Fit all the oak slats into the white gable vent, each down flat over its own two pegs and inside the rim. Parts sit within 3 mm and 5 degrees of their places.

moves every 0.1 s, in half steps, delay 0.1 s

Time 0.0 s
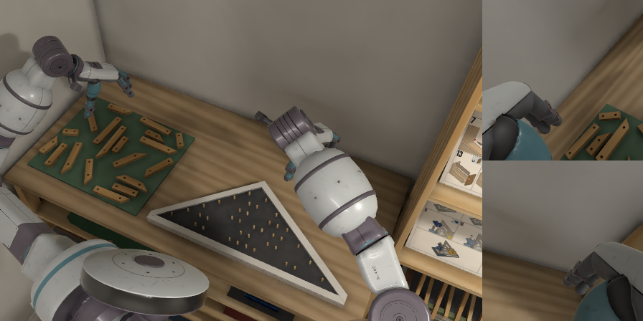C551 R553773474500600501575499567119t521486652i530630654m506630655e585750357 L410788539501600500425501433119t521514652i530370654m506370654e322811477

hold
B499498499
B496493498
B492485497
B487478495
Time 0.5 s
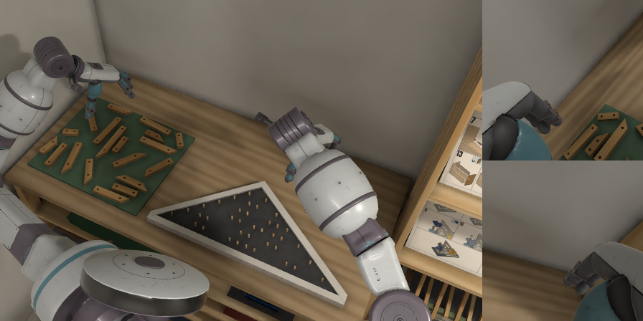C551 R555773471500600500575500566119t521486652i530630654m506630655e586750353 L411788536501600500425501434119t521514652i530370654m506370654e323811474

B484472493
B482468492
B481467492
B481467492
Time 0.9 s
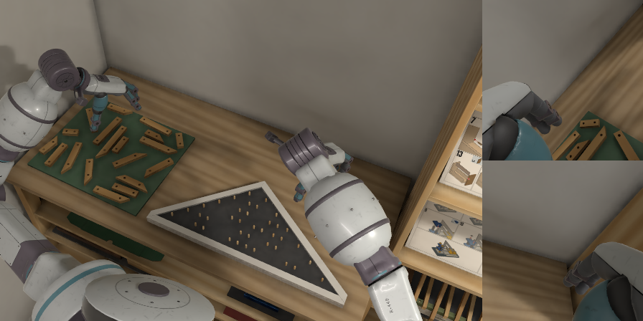C551 R561773452500600501576499565119t521486652i530630654m506630655e589750335 L419787521501600500424501435119t521514652i530370654m506370654e329811462

B483469492
B485472493
B487478494
B491484496
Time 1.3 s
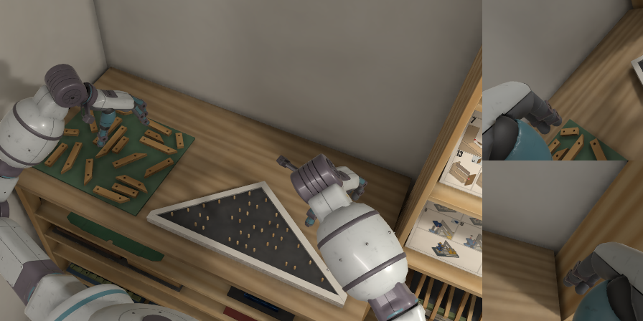C551 R566772437500600501578499563119t521486652i530630654m506630655e592750321 L425787509501600501422501437119t521514652i530370654m506370654e334811452

B495491497
hold
hold
hold
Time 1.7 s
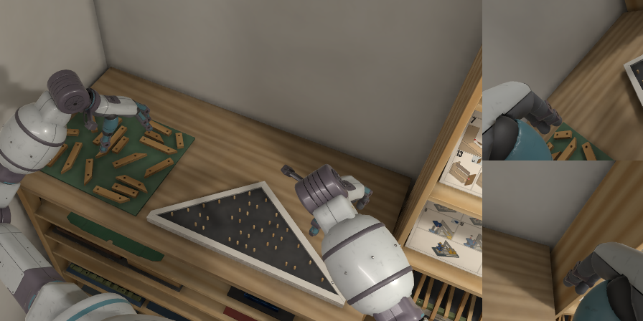C551 R567773433500600501578499563119t521486652i530630654m506630655e593750314 L427787505501600501422501437119t521514652i530370654m506370654e336811448

hold
hold
hold
hold
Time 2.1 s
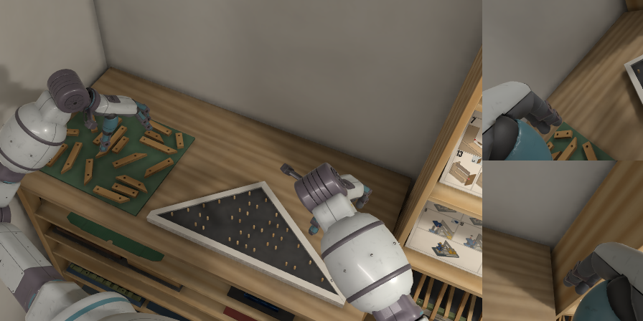C551 R567773433500600501578499563119t521486652i530630654m506630655e592750315 L427787505501600501422501438119t521514652i530370654m506370654e336811448

hold
hold
R500494500e503506505 L500494500
R499484498e505514512 L499486498e507496506
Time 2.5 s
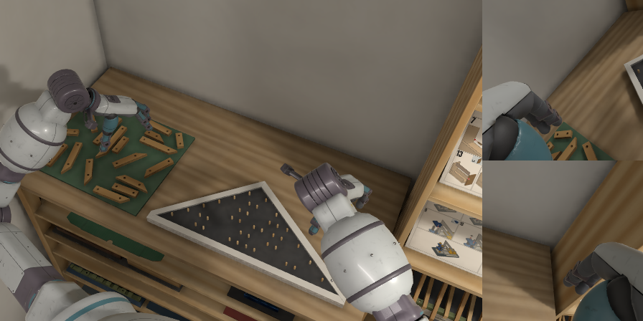C551 R567772433500600501578499563119t521486652i530630654m506630655e593750315 L427787505501600500422501437119t521514652i530370654m506370654e336810448

R498476499e506512514 L499476498e510492509
R500470500e504502516 L500470500e508484508
R498460499e502492515 L500460500e509472506
R498454499e500486515 L498454499500500500500e509466506
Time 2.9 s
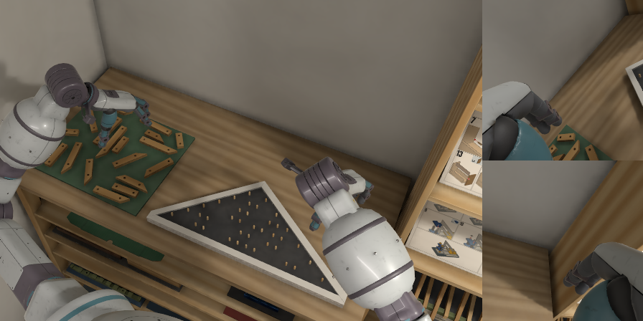C551 R567766433500600501578499562119t521486652i530630654m506630655e593751317 L427782505501600501422501438119t521514652i530370654m506370654e337809450

R498444499501500498500e496480515 L498446499e508460508
R500448500e496480514 L500450500e508460508
R500454500e497478510 L500452500e507460506
R500456500e496472507 L502456501e503460503
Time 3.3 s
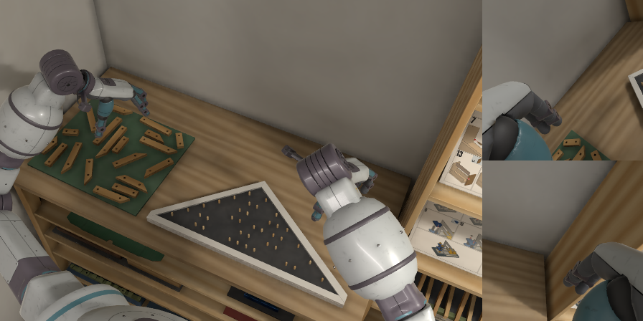C551 R567754433501600502578498562119t521486652i530630654m506630655e593746321 L427769505501600501422501437119t521514652i530370654m506370654e339798452

R500458500e496470505 L500458500e502460501
R500452500e494468507 L500454500e501458502
R500454500e495470505 L500454500e501460502
R500460500e496474505 L500458500501500498500e501464502
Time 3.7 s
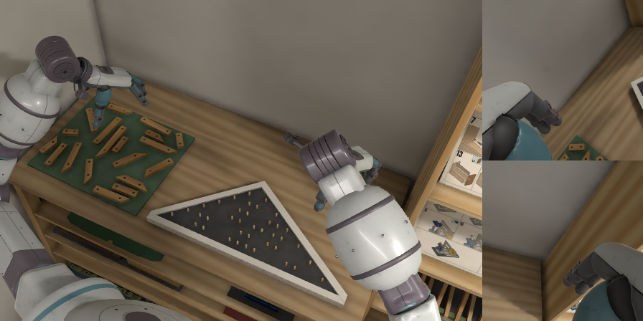C551 R567745433501600501578498562119t521486652i530630654m506630655e592741322 L427761505501600501422501438119t521514652i530370654m506370654e340791452

R500462500e497472503 L500460500e500466500
R498456499e495466503 L500458500e500460500
R498452499e493464502 L499454498e500456500
R498454499e493466502 L498456499e500458500
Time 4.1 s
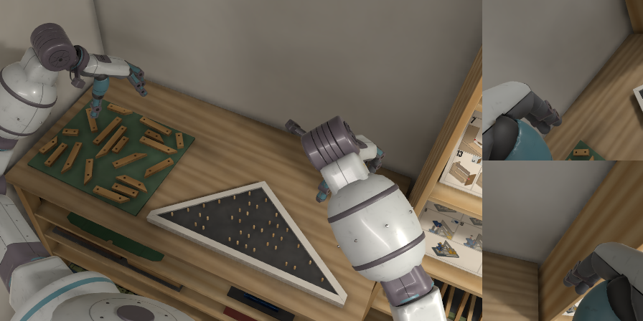C551 R566736432501600501578499562119t521486652i530630654m506630655e591735323 L427752505502600501422502438119t521514652i530370654m506370654e340783453

R498456499e493466502 L498456499e500458500
R500452500e492464500 L500452500502500501500e500456500
R500452500502500499500e492464500 L500452500e498454499
R500458500e492468500 L499458498e497458497
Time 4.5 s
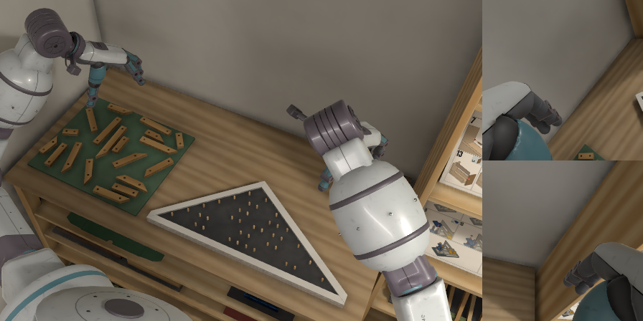C551 R566726432501600502578498562119t521486652i530630654m506630655e589727323 L426742505502600501422502438119t521514652i530370654m506370654e340774453

R498458499e490464499 L499458498e497458497
R498458499e488462499 L500458500501500498500e497456497
R498460499e488466499 L500460500e495458495
R498456499e484464498 L498458499e493454494
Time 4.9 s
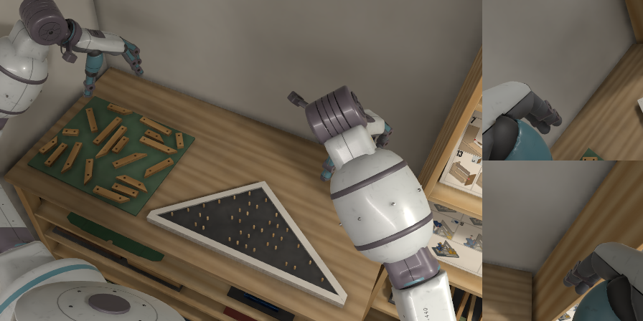C551 R566716432501600502578498562119t521486652i530630654m506630655e586718323 L426732505502600501422503438119t521514652i530370654m506370654e339762452

R500452500e482460497 L498454499e491448494
R501462498e482468497 L500460500e491452494
R500468500e480474497 L500466500e491454494
R501470502500500500500e476474496 L502468501e490454491
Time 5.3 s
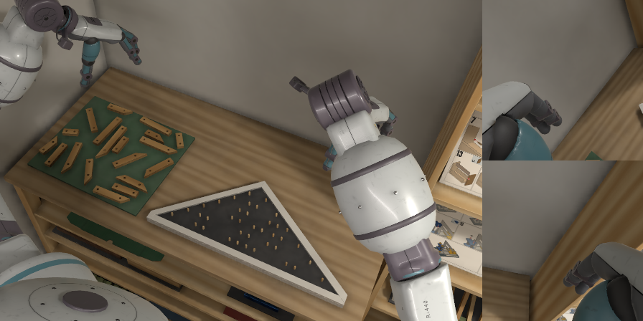C551 R566707432501600502578498562119t521486652i530630654m506630655e582710322 L426723505502600501422502438119t521514652i530370654m506370654e338751451

R503480503e475478493 L503476503499500502500e486454490
R505494504498500501500e482496499 L503488503e491468494
R507504504e490514508 L503498503e499488498
R505514505499500502500e499522510 L503506503e504504501
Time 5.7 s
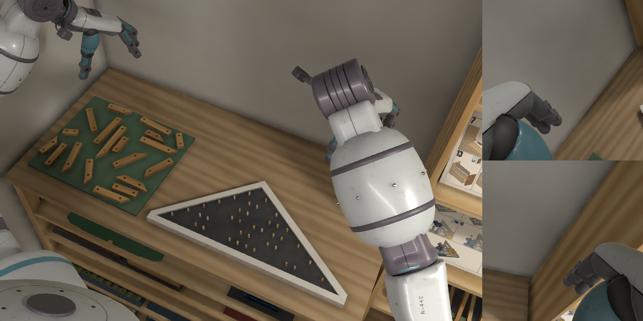C551 R567705433500600501578499562119t521486652i530630654m506630655e578709322 L427720505501600501422501438119t521514652i530370654m506370654e336744449

L503500503500500500500e505504504
Le503498503
hold
hold
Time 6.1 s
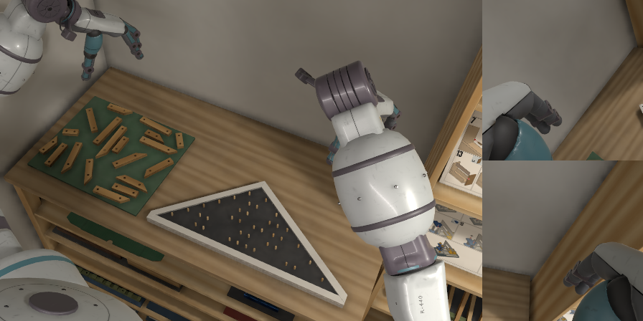C551 R567706434500600501578500562119t521486652i530630654m506630655e579711323 L428721506500600500422500438119t521514652i530370654m506370654e336745450

hold
Li501500500
Li502500500m502500500
R502498501 Li503500500m503500500
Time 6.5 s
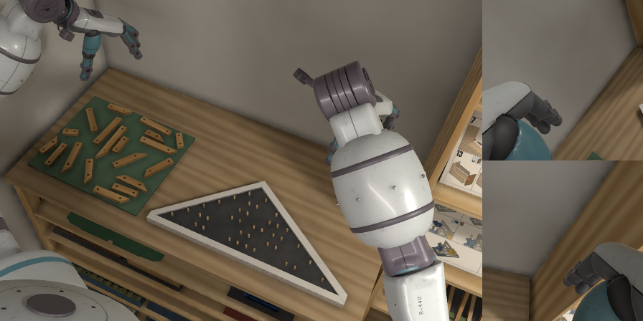C551 R567706433500600501578499563119t521486652i530630654m506630655e579711323 L427720505501600500422501438119t521514652i531371654m506370654e336745450

hold
hold
hold
hold
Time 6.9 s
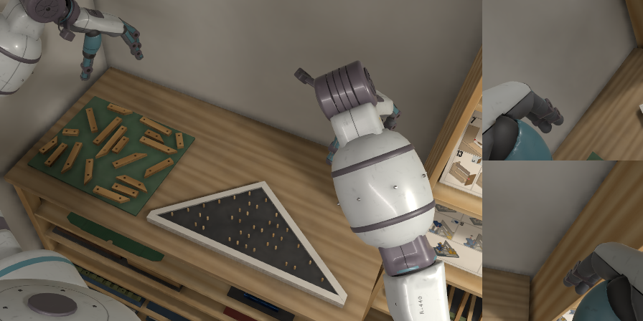C551 R567705433500600501578499563119t521486652i530630654m506630655e579710323 L427720505501600501422501438119t521514652i533371654m509370654e336745450

hold
L495514503500502500500t500497501i501506501m500503500
L488532505500504500500t500494501i501510501m500507500
L479556509500508500500t500491501i500511500m500510500
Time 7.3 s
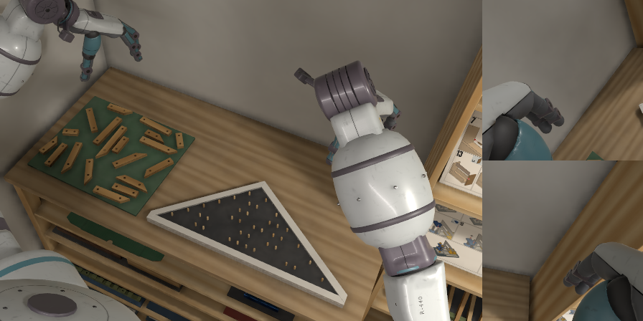C551 R567705433500600501578499563119t521486652i530630654m506630655e579710323 L427722506501600501421501438118t521512652i534375655m509372654e336746449

L470576512500512500500t500490500i500510500m500511500
L463598515500516500500t500490500i500510500m500511500
L460610516500518500500t500490500i500510500m500510500
L460616518498518499500t500489500i500510500m500510500e500594461
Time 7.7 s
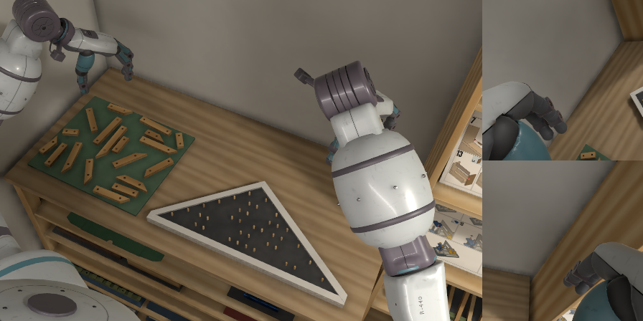C551 R567705433500600501578499563119t521486652i530630654m506630655e579710323 L419743509501600501415501448088t522498653i534391655m509387654e338769444

L458616518499518502500t500489500i500510500m500510500
L458616516499518502500t500489500i500511500m500511500
L458616516499518502500t500489500i500511500m500511500
L458614518500518500500t500490500i500511500m501511500
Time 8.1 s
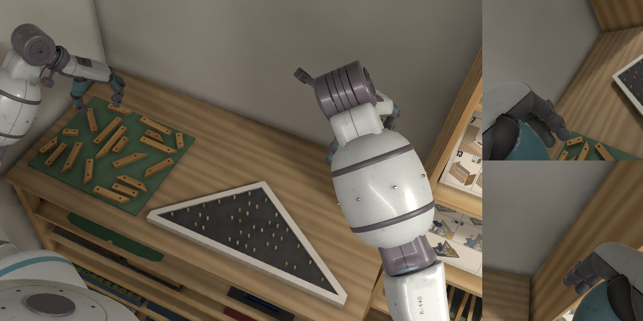C551 R567705433500600501578499563119t521486652i530630654m506630655e579710323 L410768512501600500409501460060t522484653i534405655m509401655e338787435

L458616518500518500500t500491500i500505500m501511500
L458620518499518502500t500491500i500505500m500505500
L458622518499518502500t500498500m500505500
L458624516500518500500t500497500
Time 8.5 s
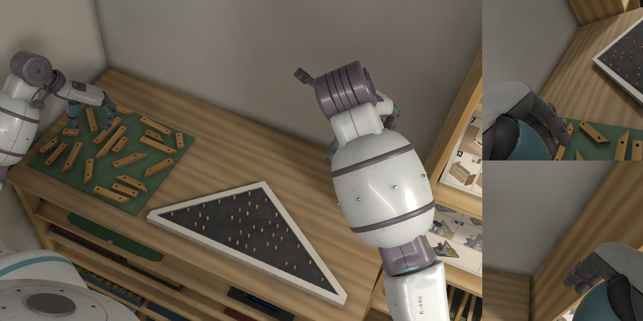C551 R567705433500600501578499563119t521486652i530630654m506630655e579710323 L402791516501600500404501471042t522474653i534412655m509410655e338795428

L460624516500518500500t500499500i500501500m500501500
L465610515500516500500t500490498i500505499m500504499
L470592512501512502500t500498500i500501500m500501500
L476570510501510502500t500496500i500502500m500503500
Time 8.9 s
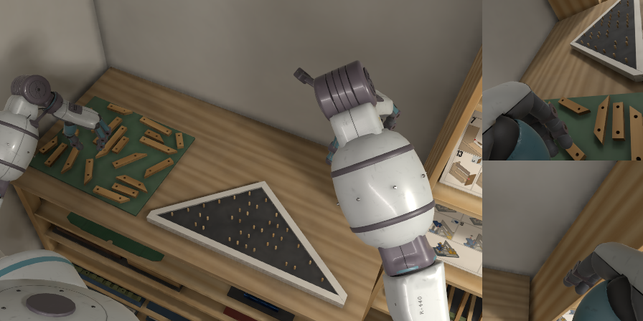C551 R567705433500600501578499563119t521486652i530630654m506630655e578710323 L393818519501600499401501484032t522468652i534416654m509415654e338803420

L481550507502508501500t500502501i500498501m500499501
L488530505i500498500m500499500
L493520502500502500500t500502500
L498510501499502502500
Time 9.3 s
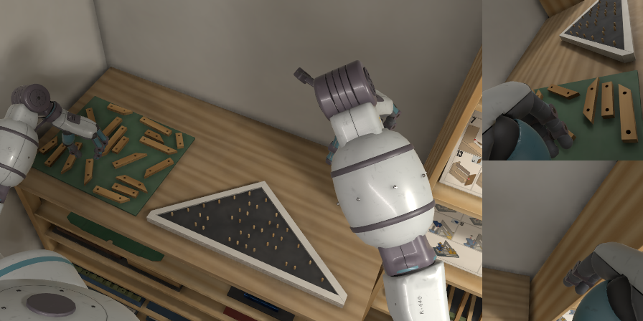C551 R567705433500600501578499563119t521486652i530630654m506630655e579710323 L391826521501600500401501487035t521470653i534414655m509414655e338804419

hold
L500502500
hold
hold
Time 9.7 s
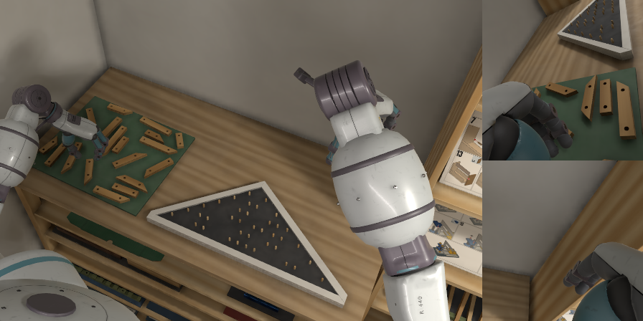C551 R567705433500600501578499563119t521486652i530630654m506630655e578710323 L390827521500600500401500488036t521471653i534413654m509414654e338804419

hold
L496504491
L495510482
L493520479502502501500
L495526482
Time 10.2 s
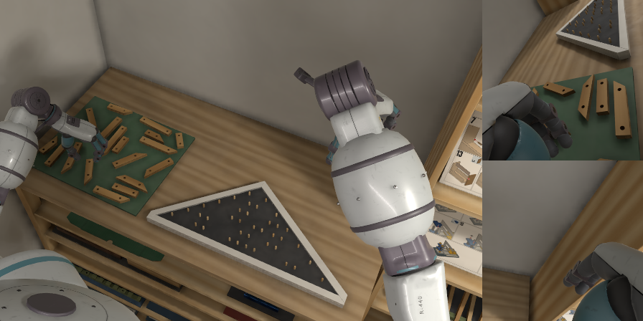C551 R567705433500600501578499563119t521486652i530630654m506630655e578710323 L390828518500600500401500488036t521471653i534413654m509414654e337806416

L497536489
L499544496
L500538500
L500528500
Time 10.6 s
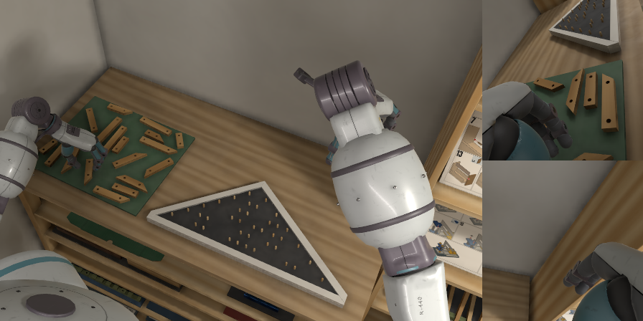C551 R567705433500600501578499563119t521486652i530630654m506630655e579710323 L389836516500600501401500489036t521471653i534413654m509414654e337809413

L500518500
L501512498
hold
hold
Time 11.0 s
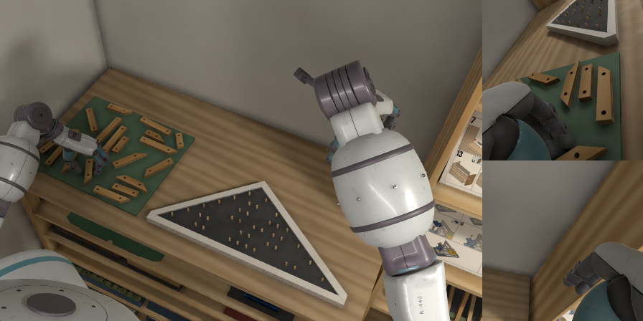C551 R567705433500600501578499563119t521486652i530630654m506630655e578710323 L389840516500600501401500489036t521471653i534413654m509414654e338810412

hold
Lt500498500i500501500m500502500
L500498500t500495500i500504500m500505500
hold
L500498500t500496500i500504500m500505500
Lt500497500i500504500m500505500
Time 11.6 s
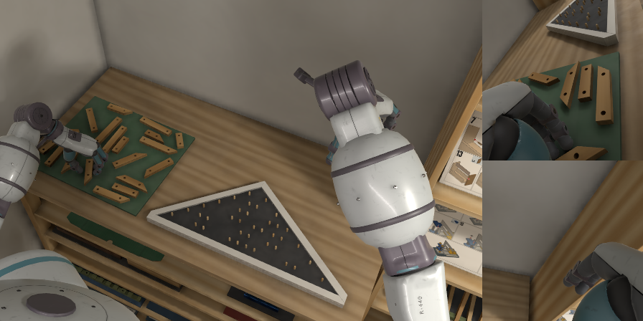C551 R567705433500600501578499563119t521486652i530630654m506630655e578710323 L389840516500600501401500489028t522466653i534417654m509418654e338810412

Lt500497500i500504500m500505500
Lt500497500i500505500m500505500
Lt500496500i500505500m500505500
Lt500501500i500505500m500501500
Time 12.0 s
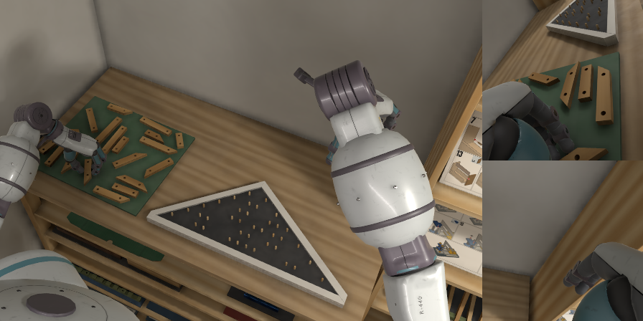C551 R567705433500600501578499563119t521486652i530630654m506630655e578710323 L389840516500600501401500489020t522463653i534422655m509424655e338810412

Lt500498500i500501500m500501500
Lt500496499m500501499
hold
Lt500495499i500502499m500503499
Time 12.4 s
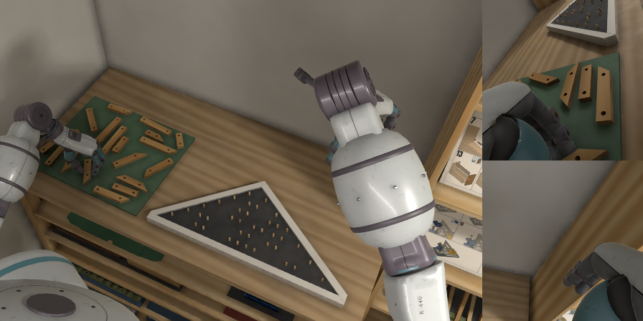C551 R567705433500600501578499563119t521486652i530630654m506630655e578710323 L389840516500600501401500489019t522463653i534423655m509424655e338810412

hold
L500494500
L500488500
L500478500
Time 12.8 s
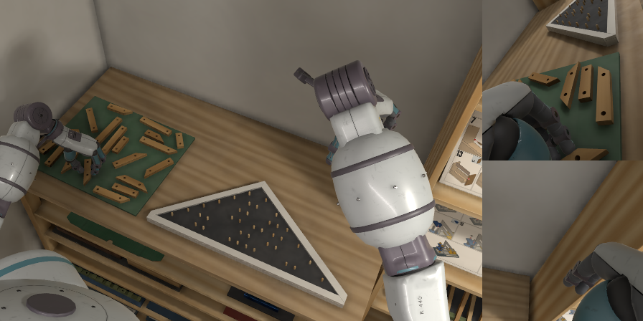C551 R567705433500600501578499563119t521486652i530630654m506630655e578710323 L389839516500600501401500489018t522463653i534424654m510425655e338810412

L502468501
L516460496500498500500
L532456488500494500500
L558462477500490500500
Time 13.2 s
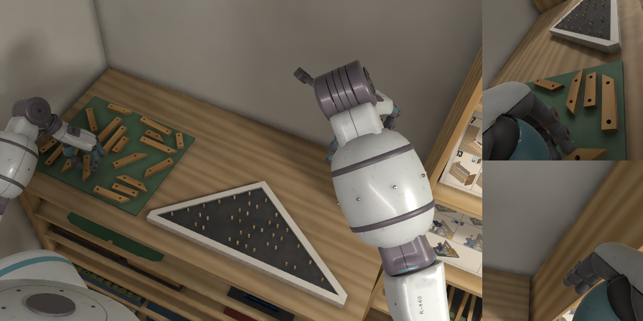C551 R567705433500600501578499563119t521486652i530630654m506630655e578710323 L391832516500600501401500488018t522463653i534424654m510425655e337808414

L582470466500484500500
L603480458500480500500
L615488453501480498500
L619492450501480498500
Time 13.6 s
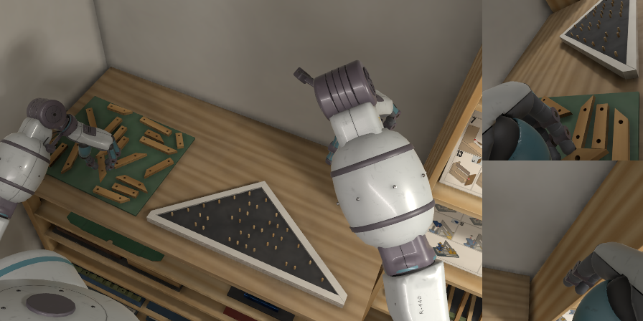C551 R567705433500600501578499563119t521486652i530630654m506630655e578710323 L406826509499600501403499477018t522463653i534424654m510425655e339812412

L619494450499478498500
L619496450499478498500e545534496
L619498450501478498500e550534499
L619500450501478498500e553532502
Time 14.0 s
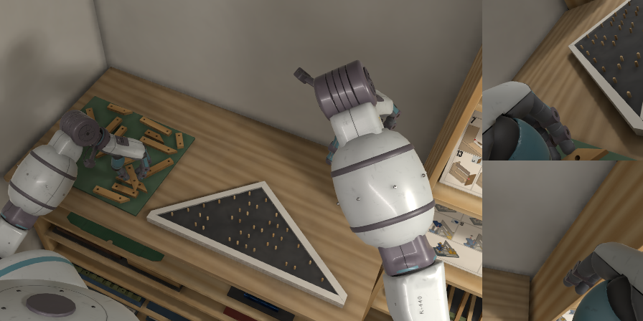C551 R567705433500600501578499563119t521486652i530630654m506630655e578710323 L432825499500600500407500462018t522463653i534424654m510425655e347818411

L619500450501478498500e559530506
L619498450501478498500e566530508
L619498450502478499500e574530510
L619500450501480498500e582530510
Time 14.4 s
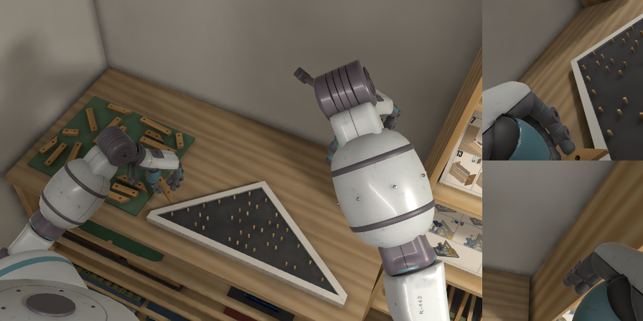C551 R567705433500600501578499562119t521486652i530630654m506630655e578710323 L458824489500600500415500447018t522463653i534424654m510425655e359824413

L619500450501480498500e591530508
L621500450501478498500e600528505
L619504450500478500500e606528500
L619502450502478501500t501495499
